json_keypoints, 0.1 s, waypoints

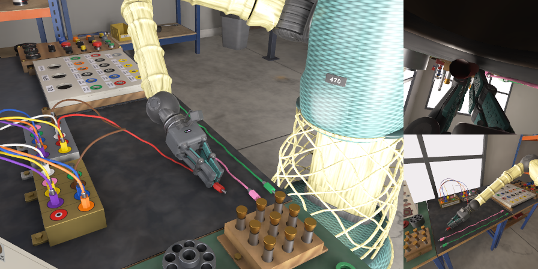R 661 -72 30, 20 91 -37, -98 21 0, 8. Base. Camera 1173 352 531, -64 -57 -51, -67 75 0
{"arm": {"points": [637.1, -180.9, 74.2, 674.5, -75.0, 29.6, 646.8, -69.0, 29.6]}, "base": [0.0, 0.0, 0.000]}

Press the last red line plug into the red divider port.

{"arm": {"points": [637.1, -180.4, 74.5, 670.8, -74.0, 29.3, 651.0, -69.7, 29.3]}}
